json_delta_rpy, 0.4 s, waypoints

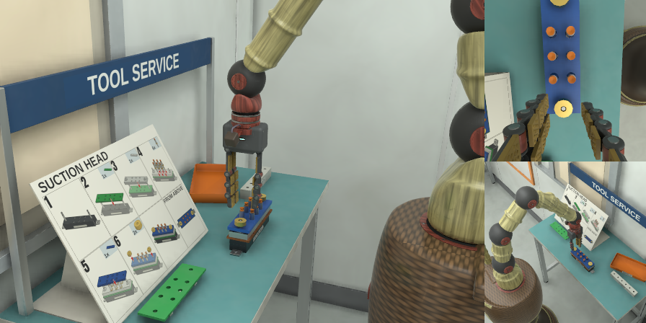R 512 7 128, 0 -1 -100, -99 -13 0, 40. Base. Camera 45 985 605, 41 -85 -34, -90 -44 3

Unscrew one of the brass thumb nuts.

{"arm": {"position": {"x": 1.5, "y": 9.8, "z": -6.2}, "rotation": {"roll": 0.3, "pitch": 0.4, "yaw": 0.0}}, "base": {"forward": 0.0, "left": -0.1, "turn_left": 0.0}}
